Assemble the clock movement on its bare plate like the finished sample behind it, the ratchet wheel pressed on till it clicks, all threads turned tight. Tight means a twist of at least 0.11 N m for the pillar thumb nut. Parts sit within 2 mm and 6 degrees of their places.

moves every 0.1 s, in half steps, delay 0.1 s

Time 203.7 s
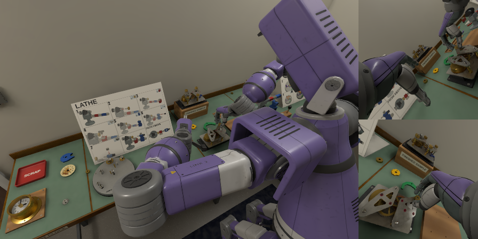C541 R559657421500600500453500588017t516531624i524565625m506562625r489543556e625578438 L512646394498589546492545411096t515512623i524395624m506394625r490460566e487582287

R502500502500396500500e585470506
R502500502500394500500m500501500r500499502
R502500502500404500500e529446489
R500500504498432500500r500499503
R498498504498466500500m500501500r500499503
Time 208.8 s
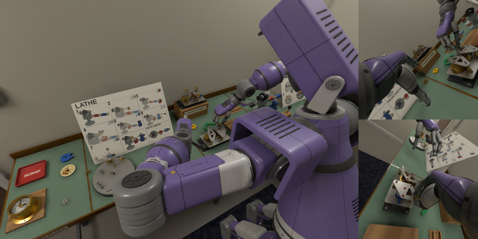C541 R560657421500600500402500481008t514535624i524559625m506558625r490542556e648575440 L512646394498589546492545411096t515512623i524395624m506394625r490460566e487582287

R500500498500554500500e524566504
R500500498500566500500t505515495i498493498r500501499
R500500498500586500500
R498500498500598500500
R498500498500604500500
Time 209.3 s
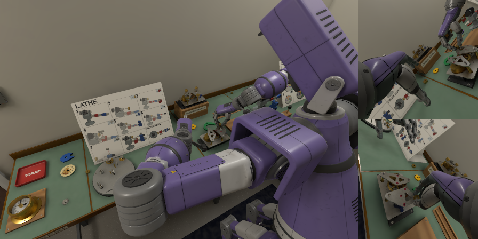C541 R560657421500600500410500544009t515535624i524560625m506558625r490543555e650589441 L512646394497589546492545411096t515512623i524395624m506394625r490460566e487582287

R498500498502606500500e407534494
R498500498502608498500e392520488
R496500498500608498500i498492497m500493497e392514480
R496500498500606498500e393488476
R498500500502604498500e397456473
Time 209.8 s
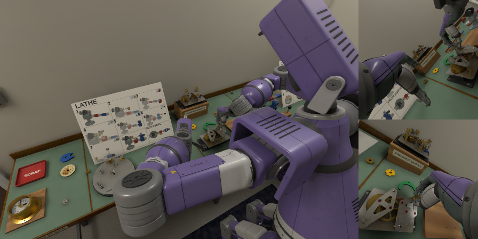C541 R559657421499600499486501599009t515535624i524559625m506558625r490543555e627597438 L512646394497589546492545411096t515512623i524395624m506394625r490460566e487582287

R498500500502606498500e405442469
R498498500500582498500e433454472
R498498500500544498500t509516494
Rt512516495
hold
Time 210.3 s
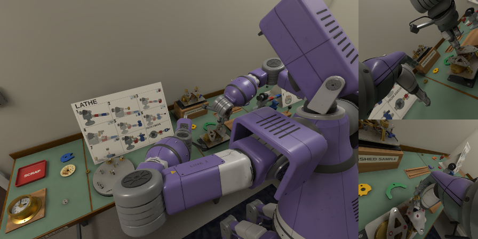C541 R559657421500600500550500587008t512535624i524559625m506558625r490543555e609587432 L512646394497589546492545411096t515512623i524395624m506394625r490460566e487582287

hold
R498500500500500500500
hold
hold
hold
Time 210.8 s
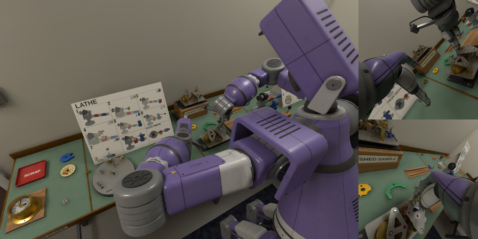C541 R559657421499600501550500587009t515535624i524560625m506558625r490543555e609587432 L512646394497589546492545411096t515512623i524395624m506394625r490460566e487582287

Rt505515495m500494497
R498500502498498498500t502507498i499496499m500497499
R498498502498490498500t500499500i500501500m500500501
R498498502500452498500m500501500
R498500502500412498500t500499500i500502500m500502500e542466518
R502500500500394498500t500499500i500502500m500502499
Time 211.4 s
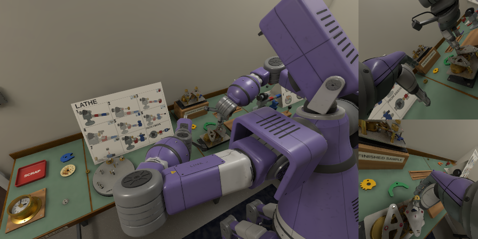C541 R559657421500600500526500596013t515533624i524561625m506560626r490543555e611585433 L512646394497589546492545411096t515512623i524395624m506394625r490460566e487582287

R504500500500392500500t500498500i500504500m500503499e579462525
R502500500500392500500t500497499i500502500m500503499
R502500500500390500500m500502500e594468517
R502500502500390498500t500498500m500502500r500499503
R502500502498392498500r500498504e581466503
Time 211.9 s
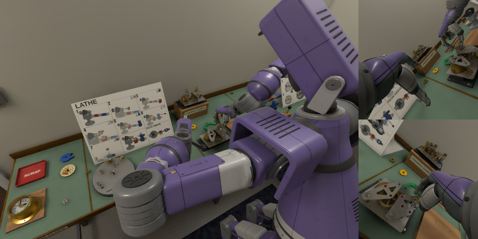C541 R559657421500600500432500573019t515530623i524564625m506563625r490543555e631576439 L512646394497589546492545411096t515512623i524395624m506394625r490460566e487582287

R502500502498394500500r500498506
R502500502498398500500e510432483
R500500504498418500500i500501500r500499505
R498498500498440500500e445424469
R498498500498460502500i500497499e449448473
